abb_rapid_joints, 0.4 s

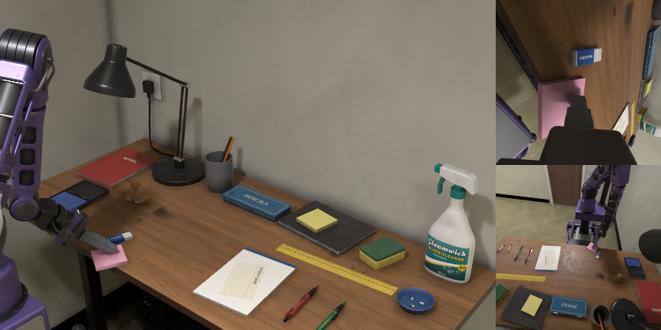R joints -22 40 17 145 -115 58 87, 381 87 26, 64 -34 -69, 62 -32 72, 0. Torso joints 43. Camera -397 -1036 912, 67 59 -45, 65 -76 -2
MoveAbsJ [-22.2,39.5,17.4,145.2,-114.7,57.5,87.5], vmax, fine, tool0;
g_MoveTo 0.0;
Set_torso [43.1];

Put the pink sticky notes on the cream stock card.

MoveAbsJ [-34.0,47.6,18.8,145.9,-106.3,75.6,98.2], vmax, fine, tool0;
